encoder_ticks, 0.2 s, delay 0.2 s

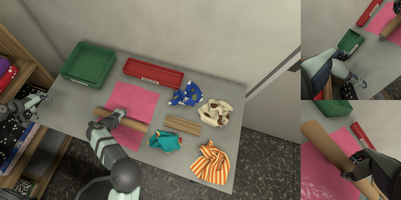R joints 127 -3 53 91 54 1 3, 551 14 61, 0 -1 -100, 100 -1 0, 39, tips 12 14 104, 17 66 105, 4 66 105, -10 66 102. L joints 161 64 51 117 77 -9 -40, 448 322 203, 0 0 -100, -100 0 0, 81, tips 13 10 103, 18 -89 104, 3 -89 105, -11 -90 102. Torso joints 599. Base. Camera 332 -249 957, 39 15 -91, 34 -94 -1
3490,2017,2657,3081,2665,2057,2087,39,12,14,104,17,66,105,4,66,105,-10,66,102,3877,2771,2634,3382,2920,1943,1592,81,13,10,103,18,-89,104,3,-89,105,-11,-90,102,599,0,0,2048

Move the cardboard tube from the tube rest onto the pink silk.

3468,1998,2645,3068,2663,2072,2098,25,13,29,101,17,57,104,4,62,104,-10,63,102,3877,2771,2634,3383,2920,1943,1592,81,13,10,103,18,-89,104,3,-89,105,-11,-90,102,599,0,0,2048
